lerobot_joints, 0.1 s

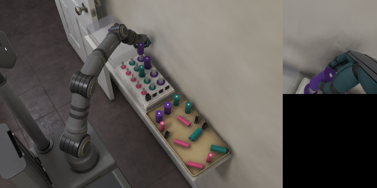R joints -30 28 4 74 -30 49 67, 563 274 146, 6 20 -98, 96 -28 0, 27, tips 13 19 104, 18 58 105, 3 59 105. Torso joints 478. Base. Camera 12 -651 1347, 28 48 -83, 83 -56 -4
{"j1.pos": -30.4, "j2.pos": 27.6, "j3.pos": 3.9, "j4.pos": 73.8, "j5.pos": -29.9, "j6.pos": 48.9, "j7.pos": 67.5, "grip.pos": 33, "thumb_x.pos": 13.2, "thumb_y.pos": 19.2, "thumb_z.pos": 104.1, "index_x.pos": 18.2, "index_y.pos": 58.3, "index_z.pos": 105.1, "middle_x.pos": 3.1, "middle_y.pos": 59.0, "middle_z.pos": 105.1, "t1.pos": 477.9, "forward.pos": 0.0, "left.pos": 0.0, "turn_left.pos": 0.0}

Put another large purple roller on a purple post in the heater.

{"j1.pos": -33.5, "j2.pos": 30.9, "j3.pos": 2.7, "j4.pos": 68.6, "j5.pos": -33.7, "j6.pos": 55.5, "j7.pos": 66.7, "grip.pos": 15, "thumb_x.pos": 14.0, "thumb_y.pos": 30.9, "thumb_z.pos": 101.2, "index_x.pos": 16.9, "index_y.pos": 51.5, "index_z.pos": 102.9, "middle_x.pos": 3.7, "middle_y.pos": 54.0, "middle_z.pos": 103.4, "t1.pos": 478.0, "forward.pos": 0.1, "left.pos": 0.1, "turn_left.pos": 0.0}
